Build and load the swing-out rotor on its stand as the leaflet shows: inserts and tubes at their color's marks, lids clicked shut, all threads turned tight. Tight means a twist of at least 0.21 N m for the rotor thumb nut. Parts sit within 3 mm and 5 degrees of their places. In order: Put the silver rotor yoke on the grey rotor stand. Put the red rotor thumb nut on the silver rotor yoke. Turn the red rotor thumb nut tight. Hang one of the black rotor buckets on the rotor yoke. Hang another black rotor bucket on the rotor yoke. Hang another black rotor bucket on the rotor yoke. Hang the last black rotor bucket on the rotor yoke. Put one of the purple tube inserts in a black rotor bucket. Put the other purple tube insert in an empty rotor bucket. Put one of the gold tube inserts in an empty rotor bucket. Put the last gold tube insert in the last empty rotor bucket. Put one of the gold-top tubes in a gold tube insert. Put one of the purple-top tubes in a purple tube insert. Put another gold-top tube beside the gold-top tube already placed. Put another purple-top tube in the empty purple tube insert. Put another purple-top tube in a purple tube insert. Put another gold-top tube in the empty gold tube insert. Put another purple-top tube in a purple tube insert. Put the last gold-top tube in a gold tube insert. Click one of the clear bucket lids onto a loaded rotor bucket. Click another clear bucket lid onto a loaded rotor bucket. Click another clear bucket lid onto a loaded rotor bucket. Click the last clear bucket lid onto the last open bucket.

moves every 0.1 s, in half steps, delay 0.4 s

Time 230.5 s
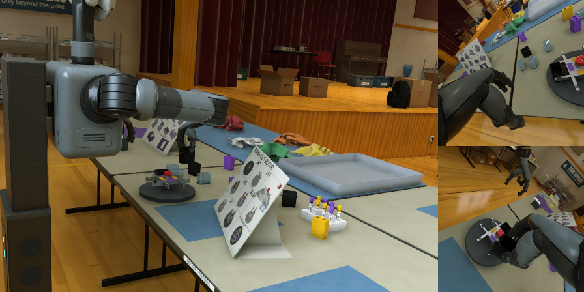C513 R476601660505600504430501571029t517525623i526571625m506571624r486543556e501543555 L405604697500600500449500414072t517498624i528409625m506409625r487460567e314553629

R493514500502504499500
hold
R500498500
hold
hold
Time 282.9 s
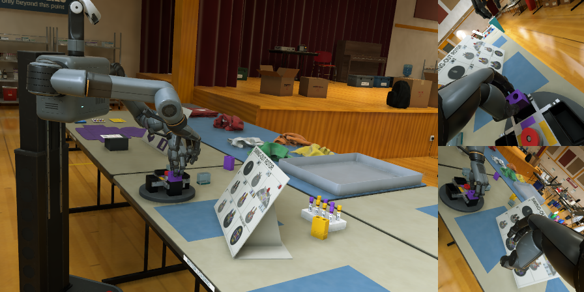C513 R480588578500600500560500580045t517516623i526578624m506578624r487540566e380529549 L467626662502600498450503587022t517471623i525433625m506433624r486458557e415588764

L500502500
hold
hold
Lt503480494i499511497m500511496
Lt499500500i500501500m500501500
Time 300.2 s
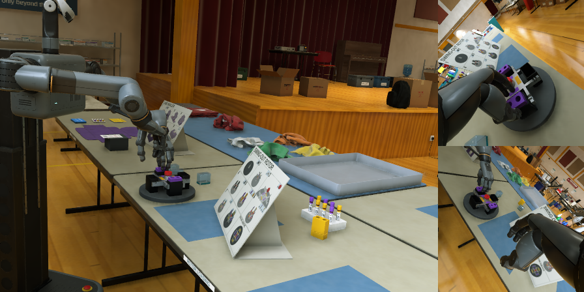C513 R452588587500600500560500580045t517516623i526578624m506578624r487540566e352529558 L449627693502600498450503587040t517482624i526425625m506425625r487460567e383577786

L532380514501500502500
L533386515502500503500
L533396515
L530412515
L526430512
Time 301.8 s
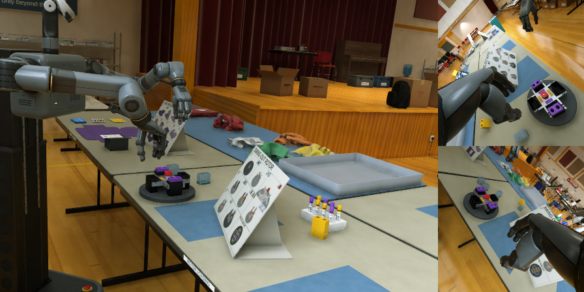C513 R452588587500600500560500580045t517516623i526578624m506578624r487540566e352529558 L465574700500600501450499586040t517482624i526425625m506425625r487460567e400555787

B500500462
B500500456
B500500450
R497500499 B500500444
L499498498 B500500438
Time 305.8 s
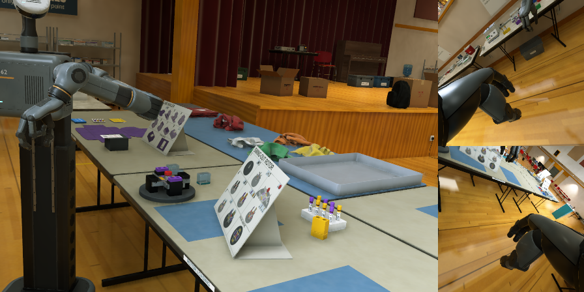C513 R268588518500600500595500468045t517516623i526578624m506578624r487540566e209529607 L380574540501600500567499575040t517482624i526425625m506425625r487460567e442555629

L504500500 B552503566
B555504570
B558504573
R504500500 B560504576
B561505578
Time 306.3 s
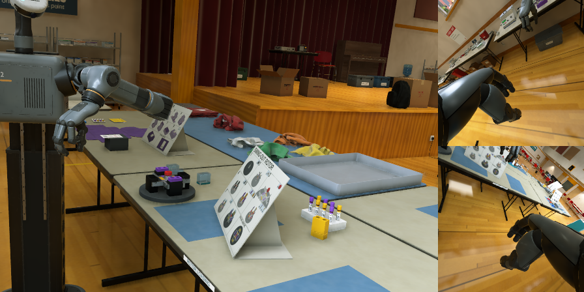C513 R310588483500600500600499491045t517516623i526578624m506578624r487540566e233529552 L413574532501600500547499588040t517482624i526425625m506425625r487460567e453555633

B563505581
B565505582
B565505582
B565505583
B565505583
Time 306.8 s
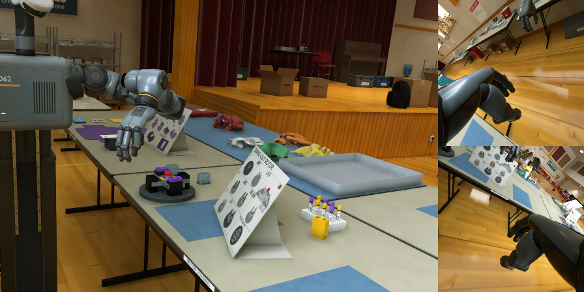C513 R365588458500600500598500518045t517516623i526578624m506578624r487540566e267529510 L451574532501600501522499598040t517482624i526425625m506425625r487460567e462555638

B565505582
B565506583
B563505580
B561505576
B559505573
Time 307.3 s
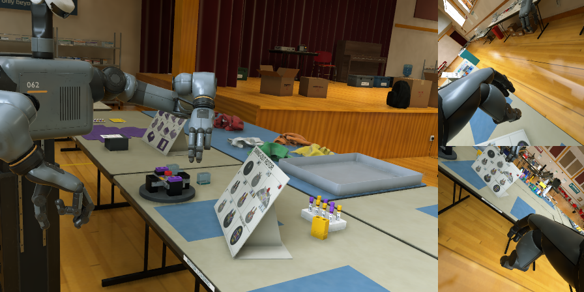C513 R444588448500600500586500551045t517516623i526578624m506578624r487540566e341529459 L499574547501600501487499599040t517482624i526425625m506425625r487460567e474555652

R497498502 B556505571
B554504567
B550504562
B548504559
B544503555
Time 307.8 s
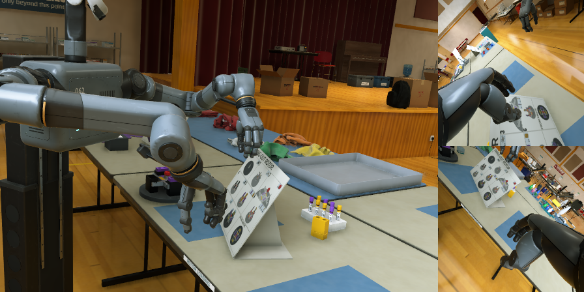C513 R505588460500600500569500572045t517516623i526578624m506578624r487540566e396529444 L532574570500600501461499592040t517482624i526425625m506425625r487460567e478555663

B540503548
R496498500 B535502543
L495498499 B531502538
B526502530
R497498499 B521501523
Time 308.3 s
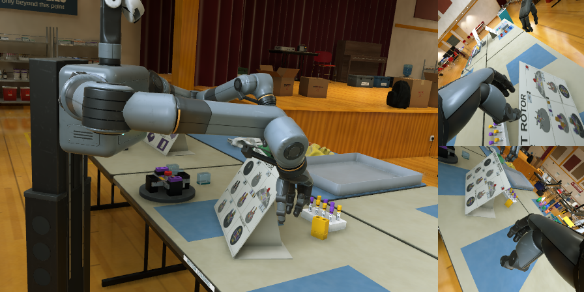C513 R554589483500600500550500586045t517516623i526578624m506578624r487540566e453529442 L554574596500600501440499580040t517482624i526425625m506425625r487460567e479555674

R496498498 B516501516
R495498496 L498498497 B511501511
B506501506
hold
R497498499
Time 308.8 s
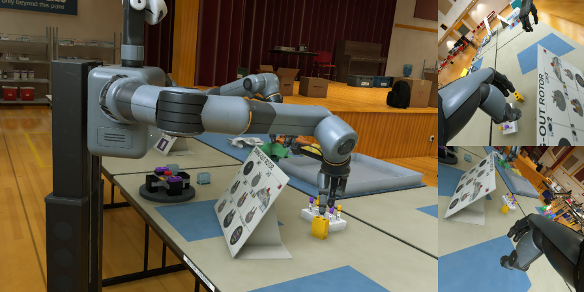C513 R578588501500600500538500592045t517516623i526578624m506578624r487540566e487529447 L563574613500600501430499572040t517482624i526425625m506425625r487460567e479555681

hold
hold
hold
hold
hold
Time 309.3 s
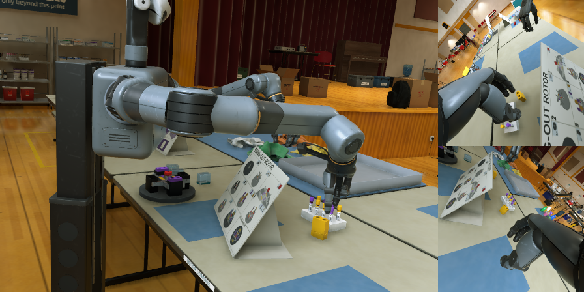C513 R580588502500600500537500593045t517516623i526578624m506578624r487540566e491529448 L564574614500600501430499571040t517482624i526425625m506425625r487460567e480555682

hold
hold
hold
L501506513500498500500 B500500500
L500516531500494500500
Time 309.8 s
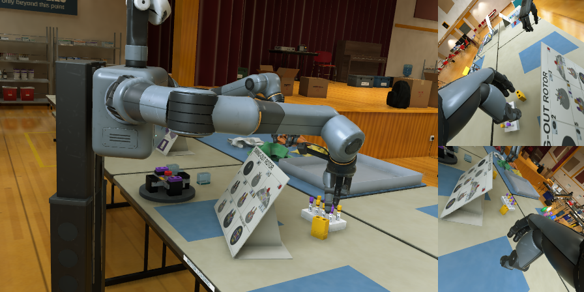C513 R581588502500600500537500593045t517516623i526578624m506578624r487540566e492529448 L564574615500600501429499571040t517482624i526425625m506425625r487460567e480555682

L500530558500486500500
L499542584500478500500
L500552605500470500500
L500560617500462500500
L502562620500456500500
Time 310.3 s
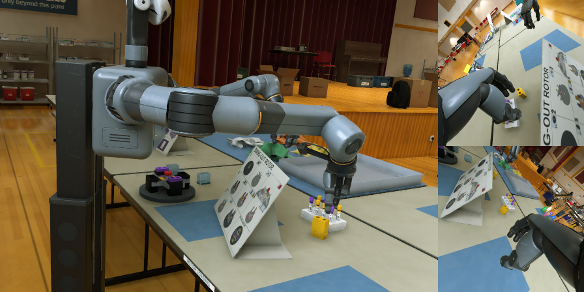C513 R581588502500600500537500593045t517516623i526578624m506578624r487540566e492529448 L564578621500600501425499567040t517482624i526425625m506425625r487460567e474555684

L502560620500452500500
L501560618502450499500
L501562618503448501500
L501560618501448502500
L502560620500448500500
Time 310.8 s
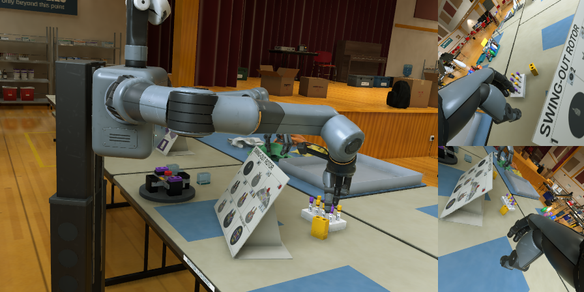C513 R581588502500600500537500593045t517516623i526578624m506578624r487540566e492529448 L565592649500600500408500540040t517482624i526425625m506425625r487460567e460555687

L502562620502450499500
L502562620502454499500
L502560616502458499500
L502556608502464499500
L502546590502472499500
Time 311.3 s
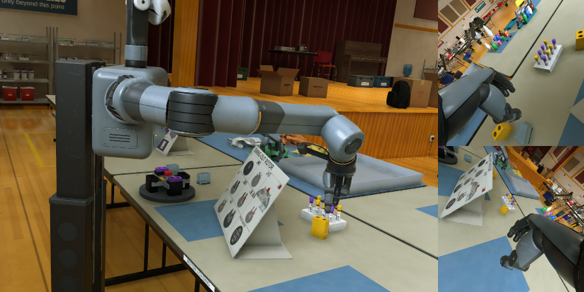C513 R581588502500600500537500593045t517516623i526578624m506578624r487540566e492529448 L565608682500600500400500493040t517482624i526425625m506425625r487460567e451560687

L503538571502480499500
L504524549502488499500
L502514527500494500500
L500506512
L501500502502498499500
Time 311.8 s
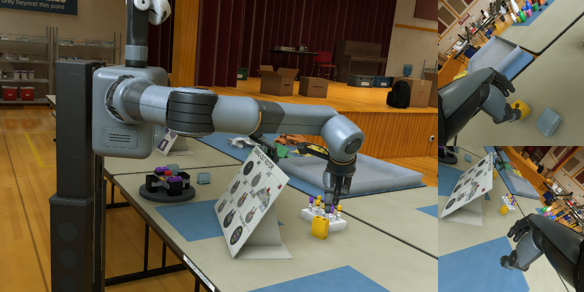C513 R581588502500600500537500593045t517516623i526578624m506578624r487540566e492529448 L565622711500600500408500461040t517482624i526425625m506425625r487460567e453567684

L500500500
L500500500
L500502500
L500514500
L500528500
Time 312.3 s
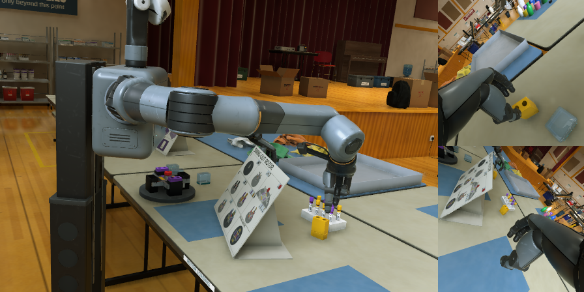C513 R581588502500600500537500593045t517516623i526578624m506578624r487540566e492529448 L565625716500600501410500457040t517482624i526425625m506425625r487460567e456569683

L500540500
L499546498
L499536498
L500522500
L500510500
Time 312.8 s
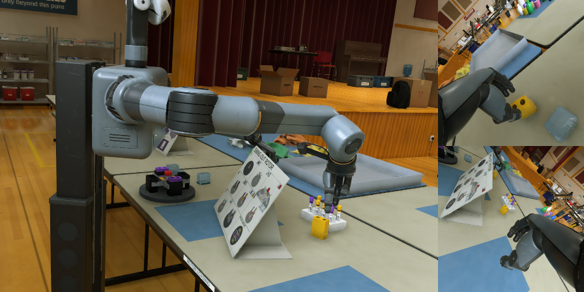C513 R581588502500600500537500593045t517516623i526578624m506578624r487540566e492529448 L565629716500600501410500457040t517482624i526425625m506425625r487460567e457570682

hold
hold
Lt500496500i500504500m500503500
Lt500491500i499510500m500509500
Lt500487500i499513500m500512500
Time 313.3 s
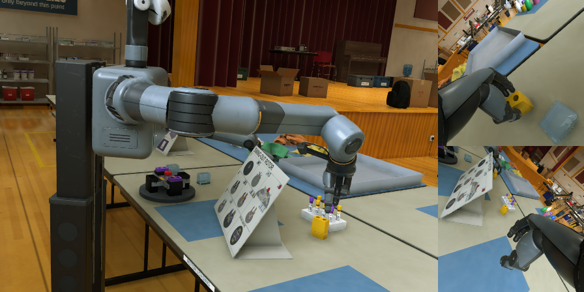C513 R581588502500600500537500593045t517516623i526578624m506578624r487540566e492529448 L565636716500600501410500457040t517482624i526425625m506425625r487460567e458574680

Lt500495499i500503499m500502499
Lt502482495i499508497m500507497r500500498
Lt504467487i499515494m500514493r500500497
L500498500t505460481i498521492m500519491
L500488500t505462482i498522492r500500497
L500476500t505462482i498523492m500520491r500500497
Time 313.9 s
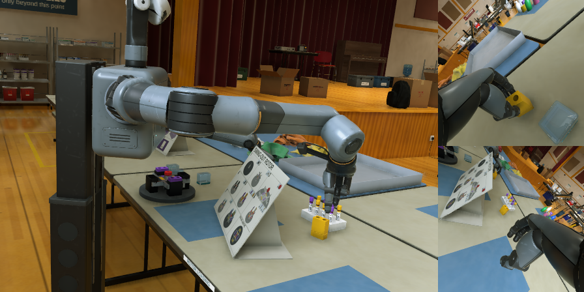C513 R581588502500600500537500593045t517516623i526578624m506578624r487540566e492529448 L565636716500600501410500457026t517475624i525433625m506432625r487460567e458574680

L500458500
L500444500r500500497
L500444500
L500454500
L500470500r500499498
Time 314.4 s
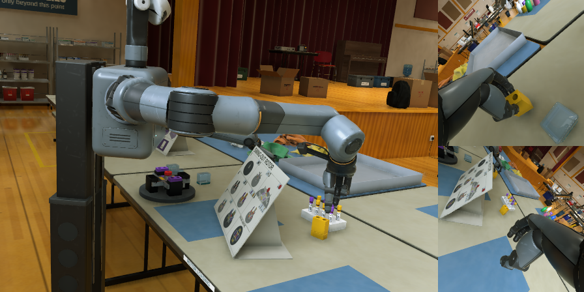C513 R581588502500600500537500593045t517516623i526578624m506578624r487540566e492529448 L565633716500600501410500457022t516471623i525433625m506433624r487460562e457573680

L500484500
hold
Lr500499499
hold
hold
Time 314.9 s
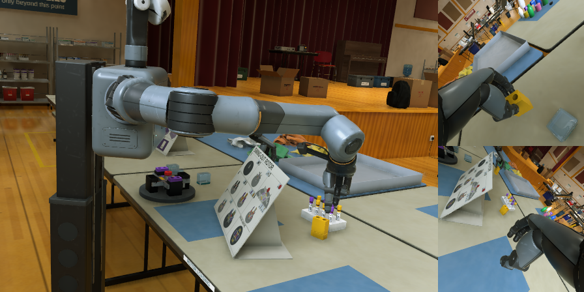C513 R581588502500600500537500593045t517516623i526578624m506578624r487540566e492529448 L565621716500600501410500457022t516471623i525433625m506433624r487459558e456568683

B500500502
B500500508
B500500518
B500500529
R500498504 L498500504 B500500538
B500500546
R499500503 L497500502 B500500553
B500500559
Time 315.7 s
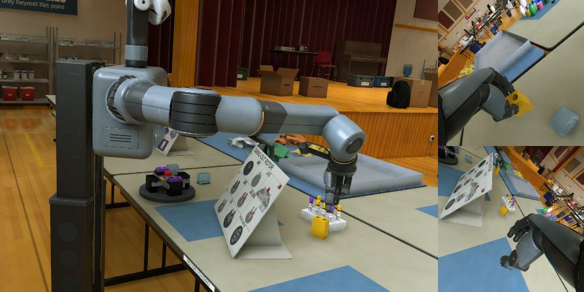C513 R583588507500600500534500594045t517516623i526578624m506578624r487540566e497529451 L560621721500600501411500454022t516471623i525433625m506433624r487458557e450568684

R498500501 L498498501 B500500565
L498498501 B500500571
B500500576
R499498503 B499500578
B499500582
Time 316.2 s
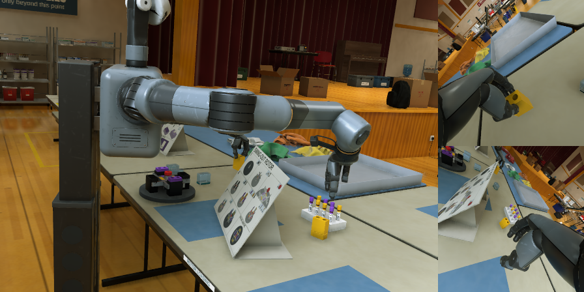C513 R591588538500600500515500599045t517516623i526578624m506578624r487540566e519529468 L527621743500600501422500438022t516471623i525433625m506433624r487458557e425567686

L497498499 B500500583
B500500581
B500500579
B500500577
B500500575
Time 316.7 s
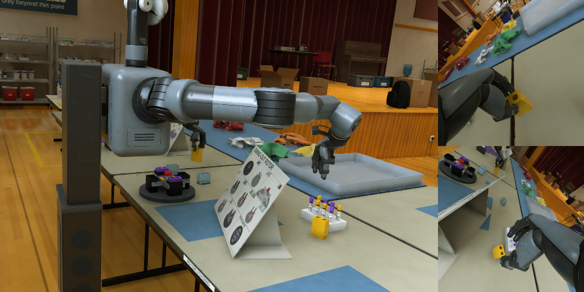C513 R591588586500600500486500599045t517516623i526578624m506578624r487540566e543529499 L470621764500600501443500418022t516471623i525433625m506433624r487458557e388567679

Lt507462482r500499499 B499500571
B499500565
R501500497 B500500558
L503498498 B500500550
B500500542
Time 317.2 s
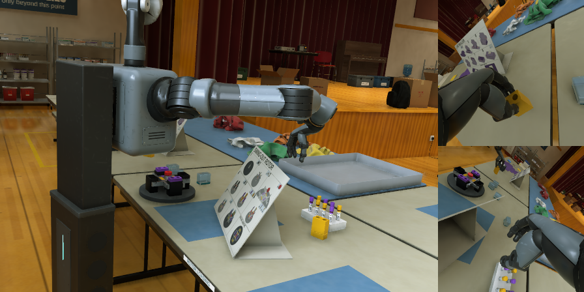C513 R577588632500600500458500591045t517516623i526578624m506578624r487540566e557529533 L411621767500600500469500405022t516471623i525433625m506433624r487458557e357567663

R502500496 B500500533
L502498499 B500500525
L502498499 B500500516
R502500496 L504498500
hold
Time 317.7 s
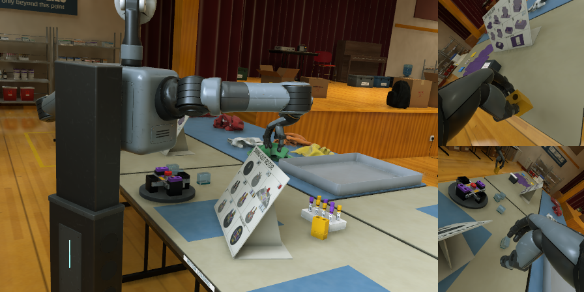C513 R561588660500600500441500581045t517516623i526578624m506578624r487540566e560529557 L371621760500600500489500401022t517471623i525433625m506433624r486457556e340567648

L503498501
hold
hold
hold
L509494492500502500500
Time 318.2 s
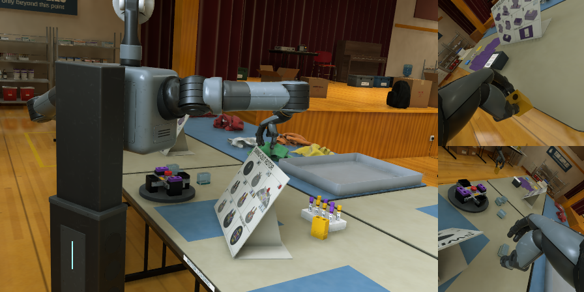C513 R557588664500600500438500578045t517516623i526578624m506578624r487540566e560529560 L363621757500600500493500400022t517471623i525433625m506433624r486457556e338568645

L523488484500504500500
L544478469501508502500
L564472455503512501500
L583468443503516501500
L597468432504522502500
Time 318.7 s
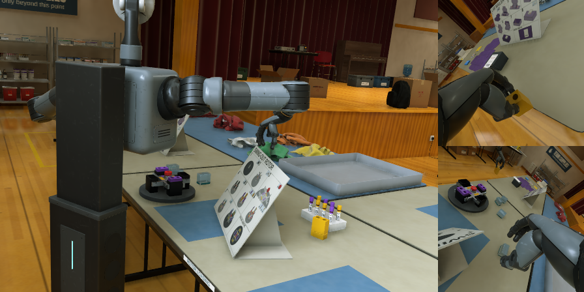C513 R557588664500600500438500578045t517516623i526578624m506578624r487540566e560529560 L365621757500600500492500400022t517471623i525433625m506433624r486457556e338568645

L604472428504526502500
L604476428504528502500
L606480427505530501500
L605484426504532500500e499498498
L603486427504534500500
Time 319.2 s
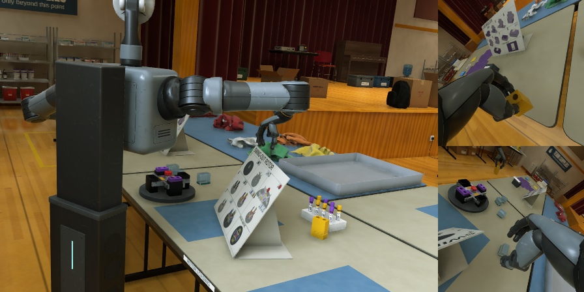C513 R557588664500600500438500578045t517516623i526578624m506578624r487540566e560529560 L386613742498600504476504403022t517471623i525433625m506433624r486457556e333567639

L604488428505534501500
L607490426505534501500
L606492427506534499500
L604496428505532497500
L605498426505532497500
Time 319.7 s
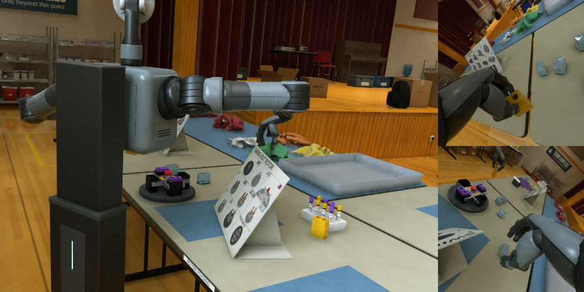C513 R557588664500600500438500578045t517516623i526578624m506578624r487540566e560529560 L415608722498599510449508414022t517471623i525433625m506433624r486457556e334568639

L603502427506530499500
L603506427506528499500
L599508431503524498500
L591512438503520498500
L574514449501516497500
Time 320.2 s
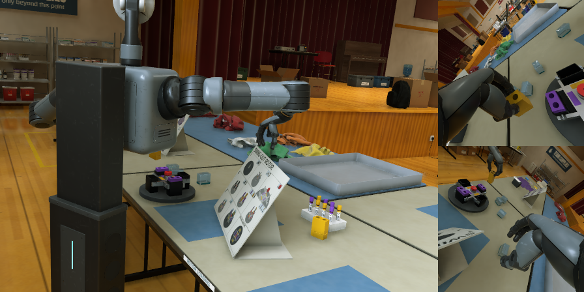C513 R557588664500600500438500578045t517516623i526578624m506578624r487540566e560529560 L444607702502599516426512434022t517471623i525433625m506433624r486457556e343575645

L557514459501510497500
L537510473501506497500
L521506485t504462482m500519492
L509504492500502500500
hold
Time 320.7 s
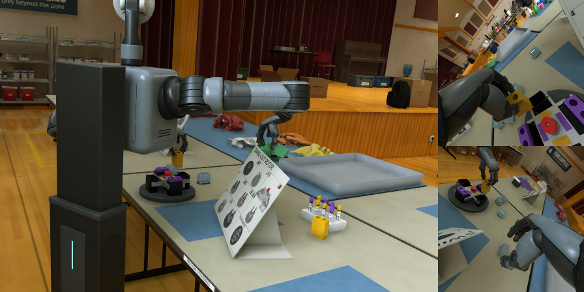C513 R557588664500600500438500578045t517516623i526578624m506578624r487540566e560529560 L466610687506598519415515449022t517471623i525433625m506433624r486457556e355583649

hold
L498498501
hold
hold
hold
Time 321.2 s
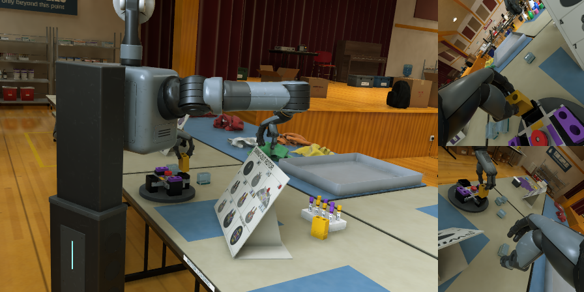C513 R557588664500600500438500578045t517516623i526578624m506578624r487540566e560529560 L472612683507598519414516452022t516471623i525433625m506433624r486457556e360586650

L500504500501498497500
L500508500502496496500
L499510498502498496500
L499510498
L498510501
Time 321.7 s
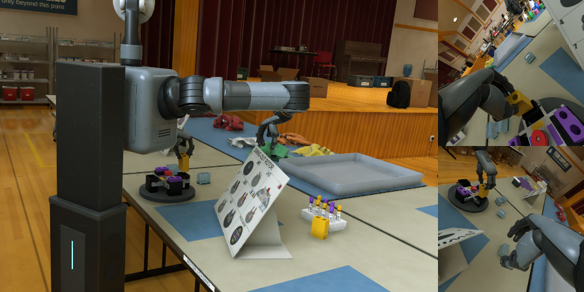C513 R557588664500600500438500578045t517516623i526578624m506578624r487540566e560529560 L472612683508598519414516451022t516471623i525433625m506433624r486457556e360587649

L500510500t507462482
L498508497
L499504494
L498502492
L499502494
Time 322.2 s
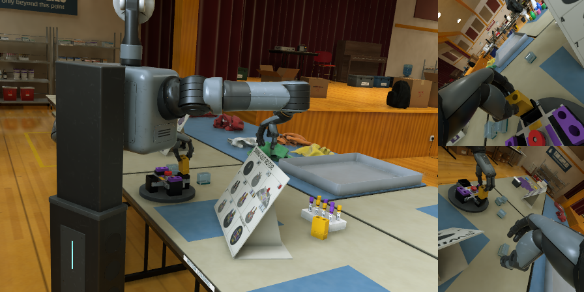C513 R557588664500600500438500578045t517516623i526578624m506578624r487540566e560529560 L472615683509598520415518451022t516471623i525433625m506433624r486457556e359588647

L498506497
L500510500498500501500
L502512508493500504500
L507514515485500507500
L508518516481500507500
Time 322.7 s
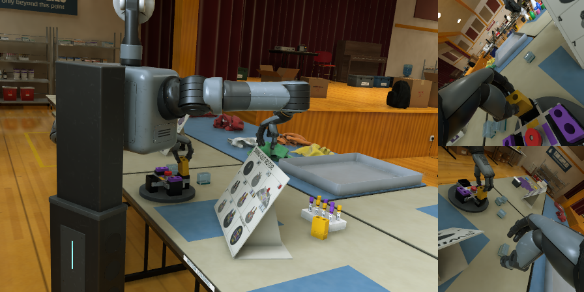C513 R557588664500600500438500578045t517516623i526578624m506578624r487540566e560529560 L471616682509597520415518451022t517471623i525433625m506433624r486457556e358588646

L507518515483500506500
L502512508490500503500
hold
hold
hold
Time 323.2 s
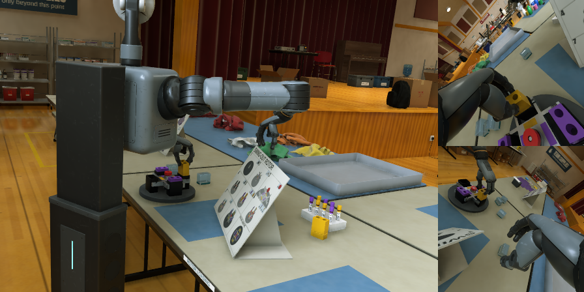C513 R557588664500600500438500578045t517516623i526578624m506578624r487540566e560529560 L472621684505599509414509449022t517471623i525433625m506433624r486457556e361588649

hold
L502502503497500502500
L503508505493500504500
L501518506493500504500
L499526503
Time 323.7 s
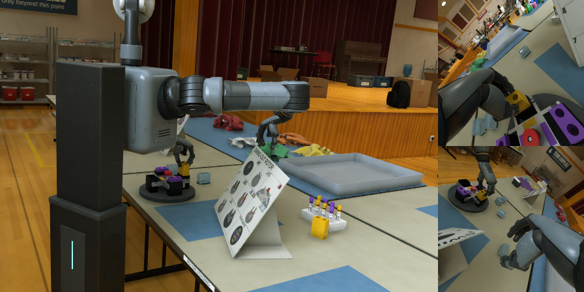C513 R557588664500600500438500578045t517516623i526578624m506578624r487540566e560529560 L473622685504600507414507449022t517471623i525433625m506433624r486457556e362587650

L500528500e499502498
L500528500
L500520500
L499512498499500498500
hold
